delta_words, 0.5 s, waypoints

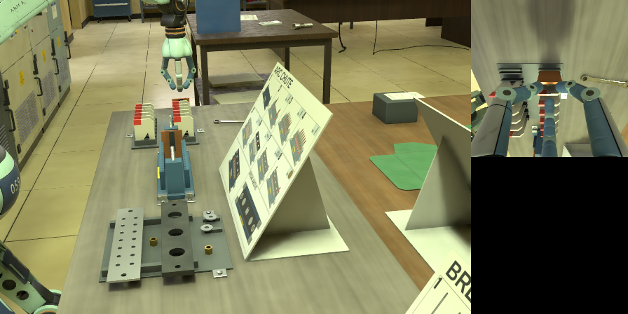R -186 409 1629, 1 100 0, 92 -1 -38, 25, tips 0 -20 146, 18 10 146, -18 10 146. Base. Camera 530, -1 37 93, 100 3 0

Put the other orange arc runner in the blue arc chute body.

R down 40 away 5 close 1t500500500i500500500m500500499 B500500500
